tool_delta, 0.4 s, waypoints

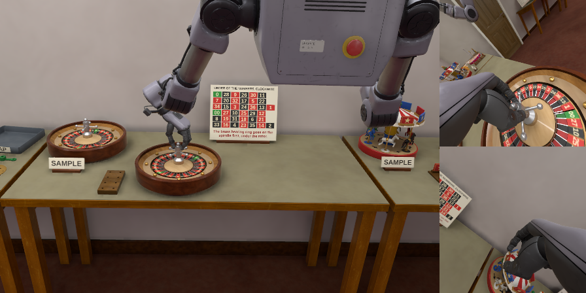R 551 324 1434, 13 98 16, 1 -16 99, 10, tips 15 29 124, 22 64 126, 5 44 74, -11 40 66, -27 38 59. L -141 637 1340, 0 100 1, -94 0 33, 14, tips 25 -32 123, 22 -64 125, 5 -57 124, -12 -43 55, -28 -40 51. Base. Camera 764, 1 43 90, 100 -3 0

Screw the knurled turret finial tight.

R500498501500500500500 L506499500500501501502t500501500i500499500m500499500r500500500l500500500 B500500500
